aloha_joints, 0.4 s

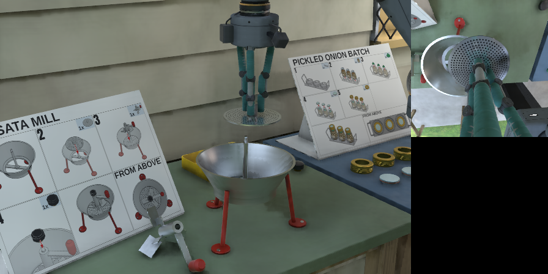R joints -26 -23 22 80 -27 93 -22, 450 350 250, 0 0 -100, 67 -74 0, 21. Torso joints 691. Base. Camera -533 1088 616, 80 -50 -34, -53 -85 0
[-0.450, -0.397, 0.387, 1.403, -0.479, 1.615, -0.375, 0.17, 0.691, 0.000, 0.000, 0.000]

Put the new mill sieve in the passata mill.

[-0.563, -0.434, 0.401, 1.380, -0.483, 1.626, -0.213, 0.11, 0.691, 0.000, 0.000, 0.000]
